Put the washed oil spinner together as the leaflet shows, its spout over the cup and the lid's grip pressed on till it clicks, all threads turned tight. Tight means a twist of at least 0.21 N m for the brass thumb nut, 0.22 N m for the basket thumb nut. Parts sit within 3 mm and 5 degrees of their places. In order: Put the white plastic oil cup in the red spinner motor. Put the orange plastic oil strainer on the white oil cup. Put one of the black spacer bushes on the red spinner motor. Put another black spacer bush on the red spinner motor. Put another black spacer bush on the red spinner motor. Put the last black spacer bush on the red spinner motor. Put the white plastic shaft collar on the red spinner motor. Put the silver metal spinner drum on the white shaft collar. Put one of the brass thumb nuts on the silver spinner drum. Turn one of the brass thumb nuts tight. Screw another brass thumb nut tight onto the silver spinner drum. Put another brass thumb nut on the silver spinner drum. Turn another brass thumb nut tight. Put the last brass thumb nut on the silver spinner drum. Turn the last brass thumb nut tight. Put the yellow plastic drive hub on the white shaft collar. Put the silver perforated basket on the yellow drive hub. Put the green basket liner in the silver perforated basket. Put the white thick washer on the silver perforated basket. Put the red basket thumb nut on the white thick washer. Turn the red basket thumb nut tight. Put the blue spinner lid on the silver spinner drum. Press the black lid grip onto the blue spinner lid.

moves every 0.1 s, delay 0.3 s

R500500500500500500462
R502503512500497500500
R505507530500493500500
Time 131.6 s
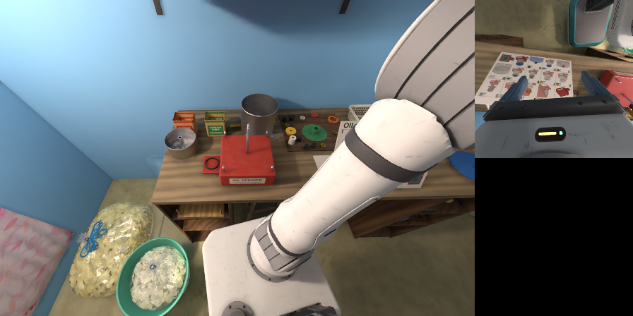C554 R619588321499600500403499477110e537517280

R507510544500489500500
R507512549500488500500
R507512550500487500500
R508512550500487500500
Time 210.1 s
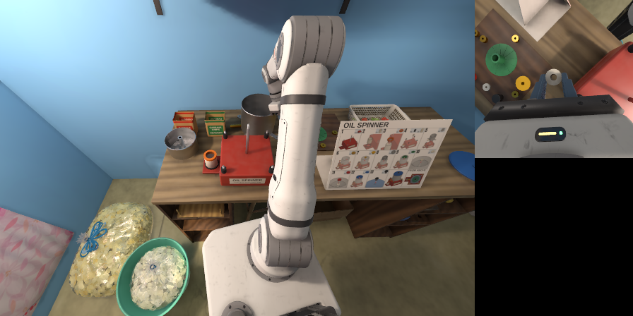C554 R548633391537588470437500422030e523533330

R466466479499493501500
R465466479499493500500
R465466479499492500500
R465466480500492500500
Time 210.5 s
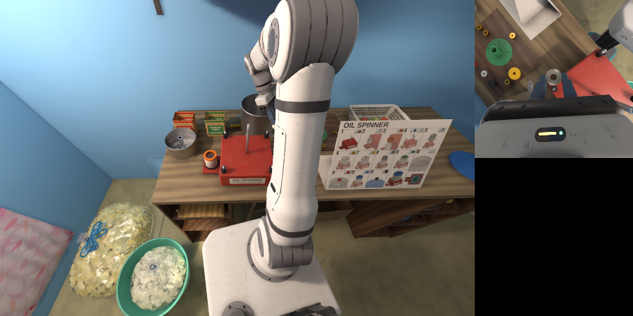C554 R533619383540588475446501416030e517525315

R465466480500493501500
R466469480500494501500
R471481483499494500500
R478494487499496500500
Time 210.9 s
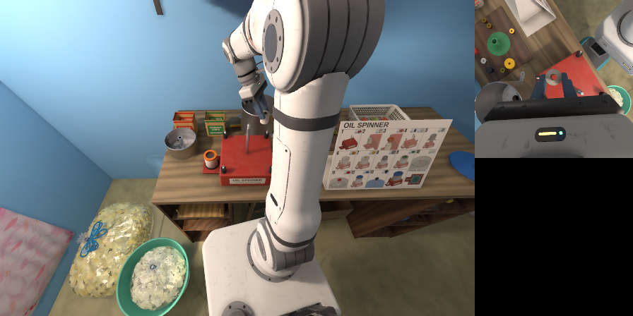C554 R518604374543588479456500410030e514520301

R488500493500498500500
hold
hold
hold
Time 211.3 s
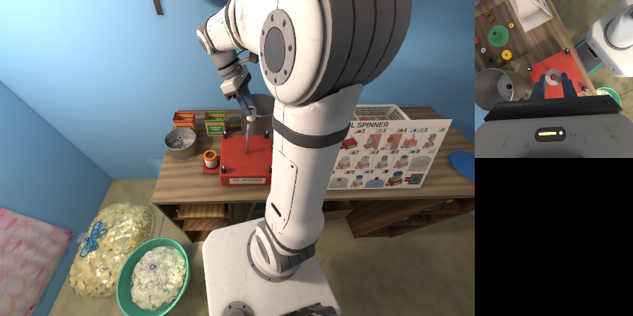C554 R505595367545588483464500407030e513518294

hold
hold
hold
R500508501499500500500
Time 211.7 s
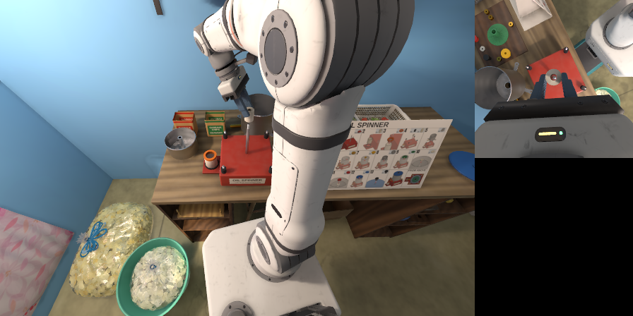C554 R504595366545588483465500406030e513518293

R500516502
R500517502
R500514500
R500512499
R500512500
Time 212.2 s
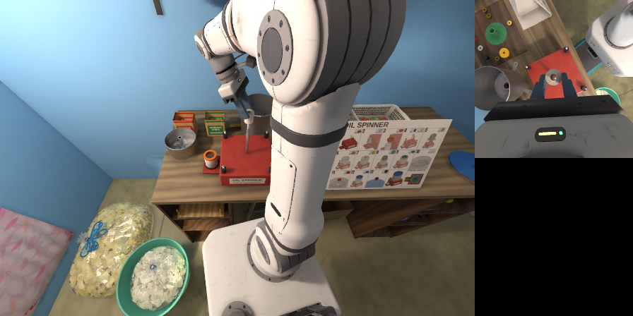C554 R504599367545588482465499406030e512518295

R500513501
R500514500
R500517500
R500522500
